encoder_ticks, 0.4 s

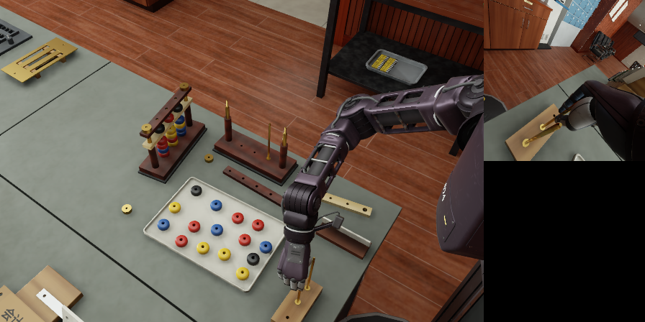R joints 47 29 -82 106 67 -52 -18, 337 52 128, -12 0 -99, 3 100 0, 0, tips 12 31 105, 13 48 106, 5 37 59, -8 33 53, -18 33 48. Torso joints 819. Base. Camera 335 526 1061, 18 -64 -75, -96 -26 -1
2579,2384,1112,3250,2814,1456,1847,0,12,31,105,13,48,106,5,37,59,-8,33,53,-18,33,48,819,0,0,2048

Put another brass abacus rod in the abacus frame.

2579,2384,1112,3250,2814,1456,1847,5,12,27,105,12,51,106,5,37,61,-8,33,55,-18,33,49,819,0,0,2048
